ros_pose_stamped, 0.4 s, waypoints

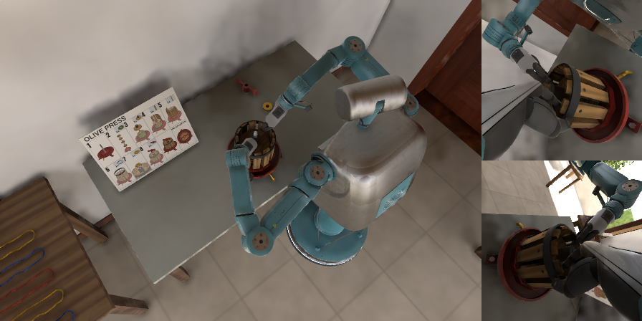R 428 185 931, 35 6 -93, -25 97 -3, 4, tips 16 37 122, 15 67 125, 6 44 74. L 388 344 928, 35 7 -93, -25 97 -2, 3, tips 16 -37 122, 15 -68 125, 7 -43 75. Base. Camera -80 728 2107, 34 -27 -90, -61 -80 1
right_pose: {position: {x: 0.4283, y: 0.1846, z: 0.9307}, orientation: {x: -0.127, y: 0.975, z: 0.009, w: 0.182}}
right_gripper: {position: 0.0038}
right_thumb: {thumb_x: 0.0156, thumb_y: 0.0366, thumb_z: 0.1223}
right_index: {index_x: 0.0152, index_y: 0.0670, index_z: 0.1252}
right_middle: {middle_x: 0.0063, middle_y: 0.0438, middle_z: 0.0743}
left_pose: {position: {x: 0.3884, y: 0.3435, z: 0.9283}, orientation: {x: -0.127, y: 0.975, z: 0.012, w: 0.181}}
left_gripper: {position: 0.0033}
left_thumb: {thumb_x: 0.0165, thumb_y: -0.0371, thumb_z: 0.1221}
left_index: {index_x: 0.0153, index_y: -0.0676, index_z: 0.1250}
left_middle: {middle_x: 0.0066, middle_y: -0.0433, middle_z: 0.0746}
base: {forward: 0.0000, left: 0.0000, turn_left: 0.000}

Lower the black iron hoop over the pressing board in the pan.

right_pose: {position: {x: 0.4288, y: 0.1842, z: 0.9692}, orientation: {x: -0.127, y: 0.975, z: 0.009, w: 0.182}}
right_gripper: {position: 0.0101}
right_thumb: {thumb_x: 0.0156, thumb_y: 0.0292, thumb_z: 0.1240}
right_index: {index_x: 0.0149, index_y: 0.0673, index_z: 0.1252}
right_middle: {middle_x: 0.0063, middle_y: 0.0438, middle_z: 0.0747}
left_pose: {position: {x: 0.3883, y: 0.3436, z: 0.9661}, orientation: {x: -0.128, y: 0.975, z: 0.012, w: 0.180}}
left_gripper: {position: 0.0105}
left_thumb: {thumb_x: 0.0153, thumb_y: -0.0290, thumb_z: 0.1238}
left_index: {index_x: 0.0151, index_y: -0.0670, index_z: 0.1252}
left_middle: {middle_x: 0.0066, middle_y: -0.0433, middle_z: 0.0747}
base: {forward: -0.0001, left: 0.0001, turn_left: 0.000}
